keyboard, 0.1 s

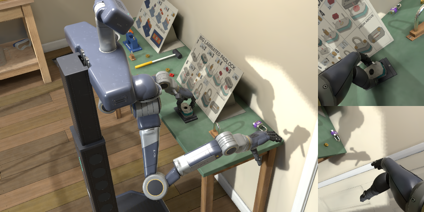R 372 1163 1080, 57 82 -5, 59 -37 71, 96, tips 15 -12 123, 21 106 124, 4 106 125, -13 107 122, -28 104 102. L 71 1304 1529, -1 100 0, -90 -1 -43, 43, tips 15 -18 124, 24 -76 125, 7 -76 125, -10 -43 56, -21 -41 51. Base. Camera 1346, -3 64 77, 100 5 0

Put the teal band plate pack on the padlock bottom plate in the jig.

L> f3 x15
